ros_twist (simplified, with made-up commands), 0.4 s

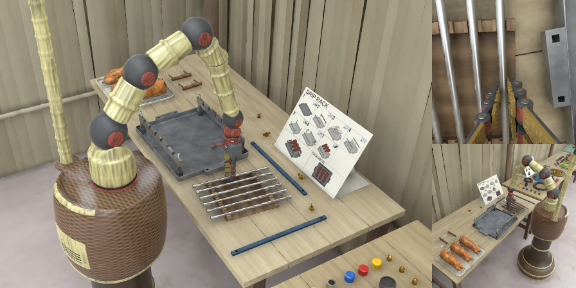R 511 -143 31, -1 0 -100, 46 89 -1, 11. Base. Camera -868 -1259 1462, 61 53 -58, 66 -75 0

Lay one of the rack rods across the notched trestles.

twist: {linear: {x: 0.005, y: 0.004, z: 0.074}, angular: {x: 0.00, y: 0.00, z: 0.00}}
gripper: {position: 0.000}
cmd_vel: {linear: {x: 0.000, y: 0.000}, angular: {z: 0.000}}
